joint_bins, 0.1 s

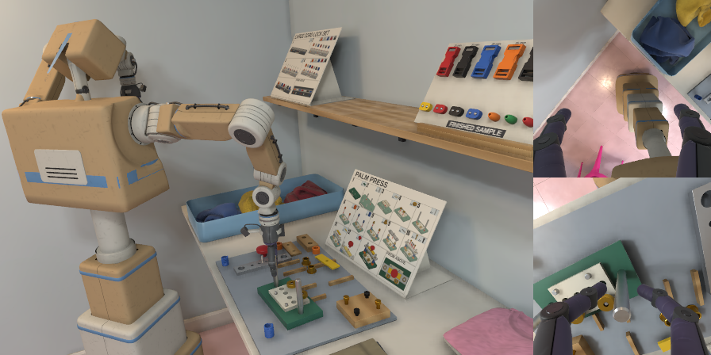R joints 63 102 -116 116 -38 -15 74, 103 -531 857, 0 0 -100, 93 36 0, 38, tips 0 -28 146, 0 27 147. L joints 139 11 -113 87 -84 48 -112, 377 159 1252, 0 0 -100, 0 -100 0, 126, tips 0 75 146, 0 -74 147. Torso joints 601. Base. Camera -887 -1043 1497, 85 43 -30, 42 -90 -10

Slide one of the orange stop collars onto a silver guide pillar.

129 133 134 133 120 128 130 77 128 128 128 128 128 128 128 128 128 128 128 128 128 255 128 128 128 128 128 128 128 128 128 128
